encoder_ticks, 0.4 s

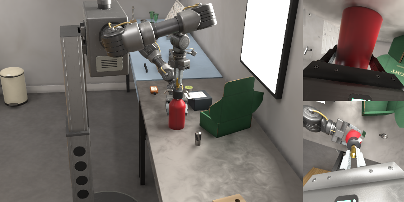R joints 105 4 -110 116 -67 6 -8, 406 -38 271, 0 0 -100, 48 -88 0, 17. L joints 47 24 -95 79 -16 30 35, 405 -47 87, -19 -95 -26, 98 -19 0, 85. Torso joints 920. Base. Camera -110 -1783 1026, 19 88 -43, 98 -21 1
3245,2088,799,3369,1290,2112,1961,17,2587,2317,965,2952,1866,2393,2450,85,920,0,0,2048

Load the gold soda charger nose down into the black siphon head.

3244,2089,798,3368,1290,2111,1960,31,2587,2316,965,2950,1866,2392,2451,71,920,0,0,2048
